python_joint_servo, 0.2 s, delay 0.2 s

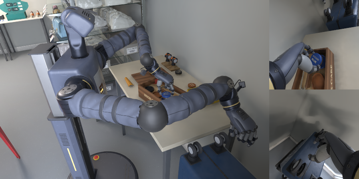R joints 98 30 -99 67 -119 88 -89, 700 -281 147, 0 0 -100, 60 -80 0, 30, tips 15 16 124, 15 78 126, 6 44 74, -10 40 66, -22 39 60. L joints 107 46 -111 133 51 -61 77, 457 95 113, 7 -2 -100, -92 39 -7, 31, tips 15 -14 124, 15 -76 125, 6 -45 62, -10 -42 56, -22 -42 51. Torso joints 631. Base. Camera 352 -819 727, -7 84 -53, 100 4 -6
right.servo_j([1.706, 0.523, -1.720, 1.166, -2.078, 1.544, -1.557])
right.gripper.move(0.030)
right.move_thumb(0.015, 0.016, 0.124)
right.move_index(0.015, 0.078, 0.126)
right.move_middle(0.006, 0.044, 0.074)
right.move_ring(-0.010, 0.040, 0.066)
right.move_little(-0.022, 0.039, 0.060)
left.servo_j([1.864, 0.805, -1.935, 2.322, 0.891, -1.070, 1.347])
left.gripper.move(0.031)
left.move_thumb(0.015, -0.014, 0.124)
left.move_index(0.015, -0.076, 0.125)
left.move_middle(0.006, -0.045, 0.062)
left.move_ring(-0.010, -0.042, 0.056)
left.move_little(-0.022, -0.042, 0.051)
torso.move(0.631)
base.move(0.000, 0.000, 0.000)

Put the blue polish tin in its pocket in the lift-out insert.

right.servo_j([1.706, 0.522, -1.720, 1.165, -2.078, 1.544, -1.557])
right.move_little(-0.021, 0.039, 0.060)
left.servo_j([1.805, 0.800, -1.952, 2.318, 0.803, -1.068, 1.377])
left.gripper.move(0.016)
left.move_thumb(0.016, -0.033, 0.121)
left.move_index(0.017, -0.058, 0.122)
left.move_middle(0.006, -0.045, 0.063)
left.move_ring(-0.011, -0.043, 0.056)
left.move_little(-0.021, -0.041, 0.051)
